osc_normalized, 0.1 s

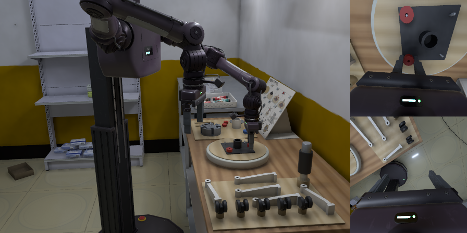R 443 -321 337, 0 0 -100, 0 -100 0, 110. L 541 179 81, 0 0 -100, -34 94 0, 27. Base. Camera 798 -1302 693, -38 88 -30, 92 39 -3

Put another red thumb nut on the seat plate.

[0.000, 0.000, 0.000, 0.000, 0.000, 0.000, -1.00, 0.001, -0.001, -0.012, 0.000, 0.000, 0.000, 1.00, 0.000, 0.000, 0.000]
